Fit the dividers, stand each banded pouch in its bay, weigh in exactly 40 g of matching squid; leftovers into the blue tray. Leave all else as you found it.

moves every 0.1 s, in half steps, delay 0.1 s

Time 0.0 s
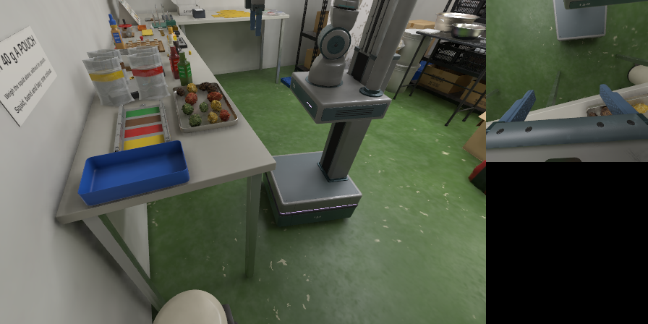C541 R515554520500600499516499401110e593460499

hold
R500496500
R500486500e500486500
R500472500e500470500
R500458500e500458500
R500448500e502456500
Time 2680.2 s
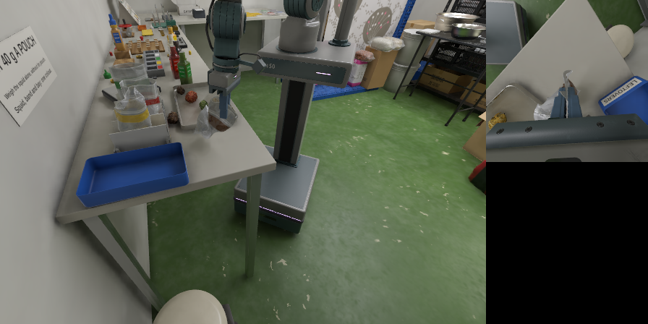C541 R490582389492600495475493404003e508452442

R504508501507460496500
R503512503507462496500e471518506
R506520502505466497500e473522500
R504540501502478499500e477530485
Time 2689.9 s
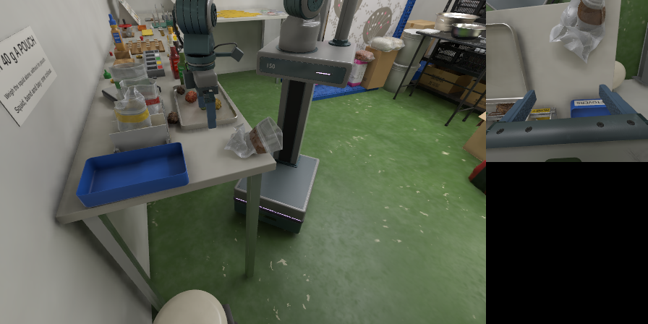C541 R479577383500600500535500406108e492461448

hold
hold
hold
hold
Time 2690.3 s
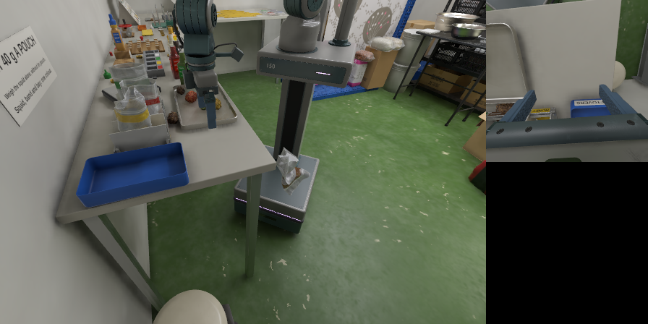C541 R479577383500600500535500406108e492461448

hold
hold
hold
hold
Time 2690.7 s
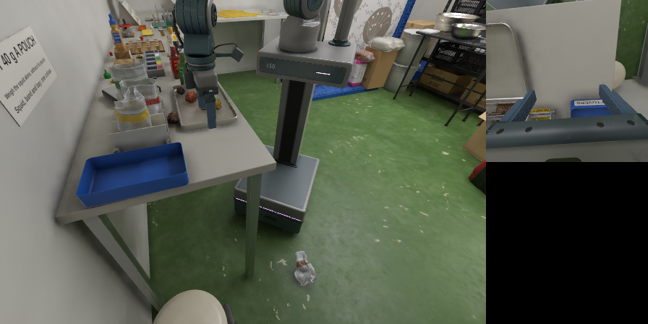C541 R479577383500600500535500406108e492461448

hold
hold
hold
hold
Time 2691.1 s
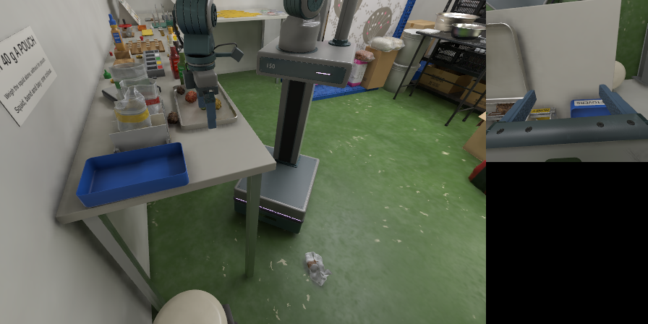C541 R479577383500600500535500406108e492461448

hold
hold
hold
hold
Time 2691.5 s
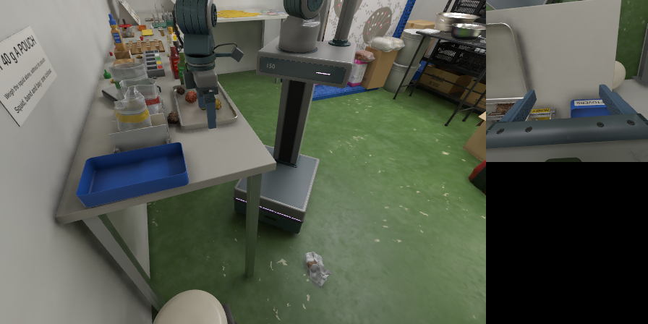C541 R479577383500600500535500406108e492461448

hold
hold
hold
hold
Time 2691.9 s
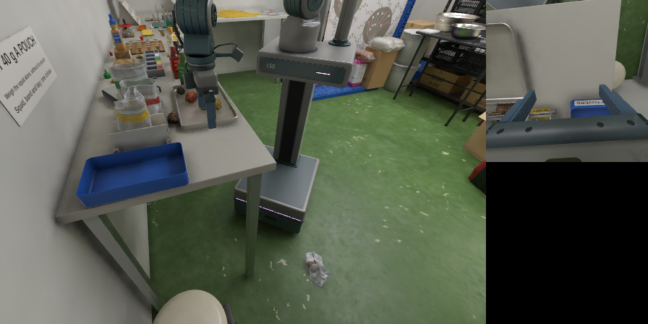C541 R479577383500600500535500406108e492461448

hold
hold
hold
hold
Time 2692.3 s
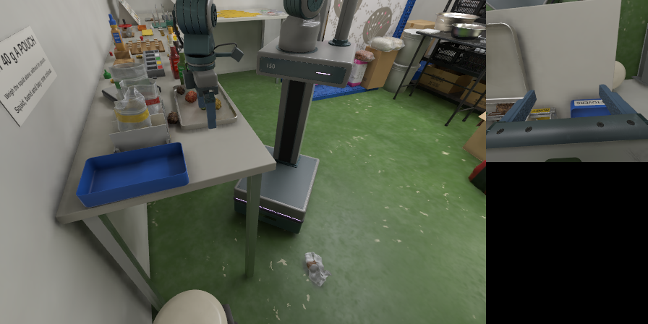C541 R479577383500600500535500406108e492461448

hold
hold
hold
hold
hold
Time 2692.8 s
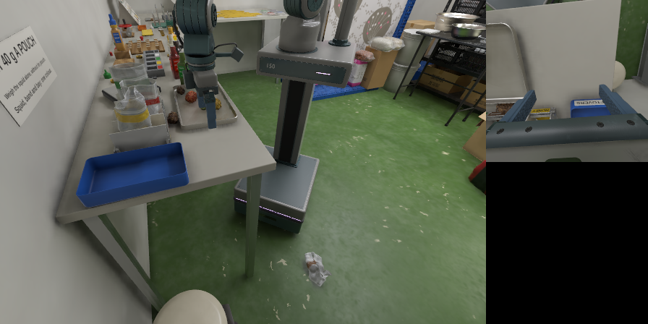C541 R479577383500600500535500406108e492461448

hold
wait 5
E504501
E523506
E554513
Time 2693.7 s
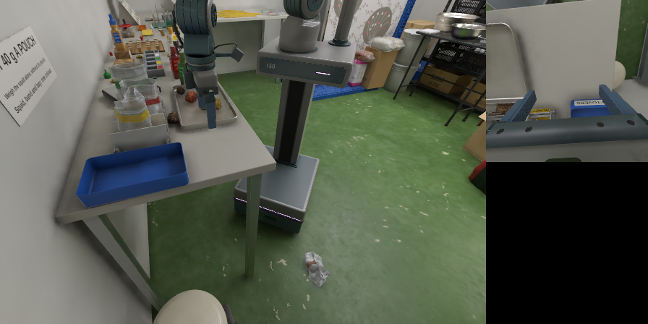C541 R479577383500600500535500406108e492461448

E589521
E620527
E640532
E647533
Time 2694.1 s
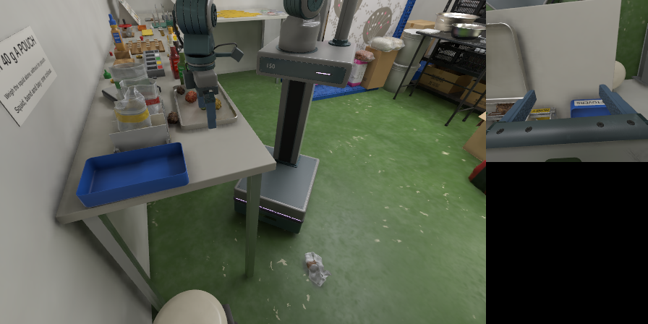C541 R479577383500600500535500406108e492461448

E640532
E619527
E586520
hold
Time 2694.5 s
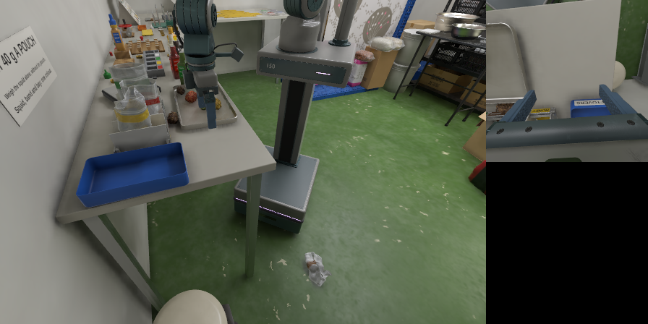C541 R479577383500600500535500406108e492461448

hold
hold
hold
hold
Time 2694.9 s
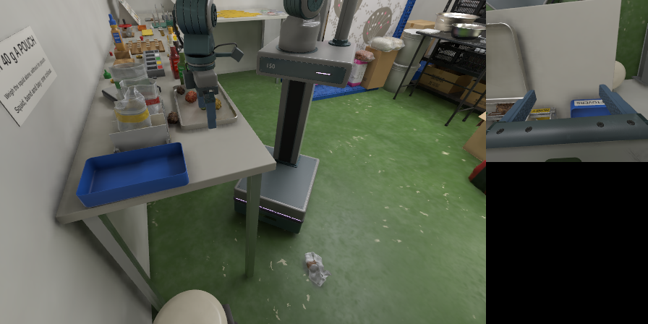C541 R479577383500600500535500406108e492461448

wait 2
R515496501500498500500
R531492499500494500500
R551488498500490500500
R561488498500488500500
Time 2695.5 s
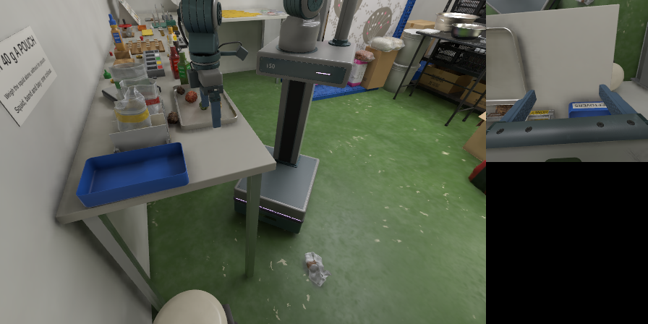C541 R483576383500600500538500407108e493460448

R576484498500486500500
R588482497500482500500e532474496
R602480496500480500500
R608480497500478500500
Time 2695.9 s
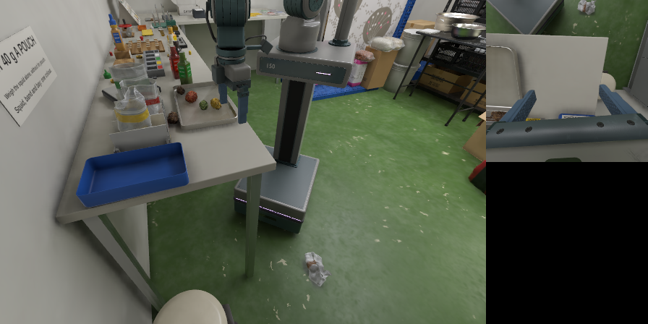C541 R499573382499600500548500412108e500455447

R612484494500478500500
R607490493500476498500
R600498488500476498500e529496476
R592504488500476500500e524502472
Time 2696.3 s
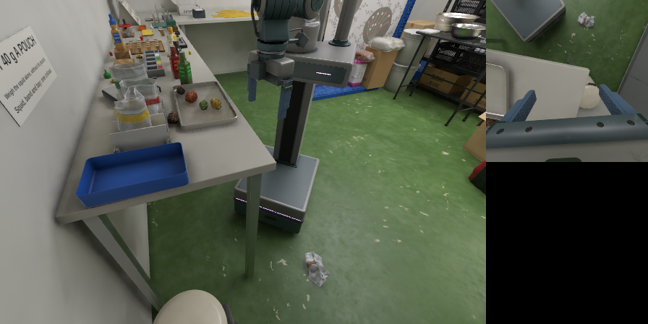C541 R521570381500600500562500421108e509450443

R592510488500476500500
R592510488500476500500
R592510488500476500500
R591508486500476500500
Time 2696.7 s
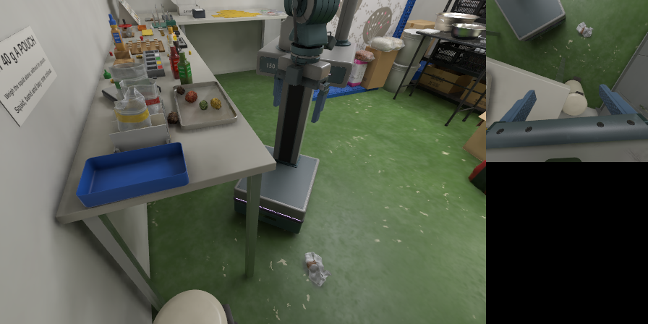C541 R539572379499600500574501433108e515451437

R592510488500476498500
R590512489500476498500e530518462
R588518491500478500500e531524460
R589524493500478500500
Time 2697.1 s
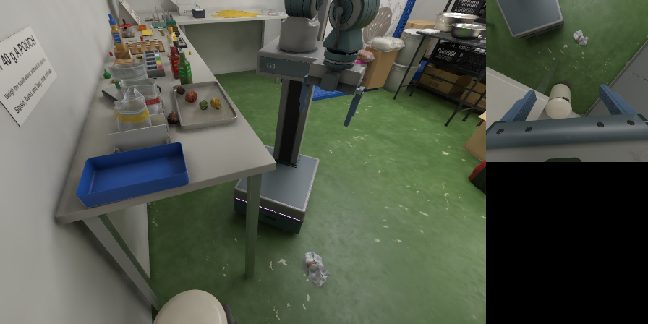C541 R558574377500600500584500446108e522453429

R590536497500476500500
R590544499500476500495
R589552501500476500500
R587552504500476500497
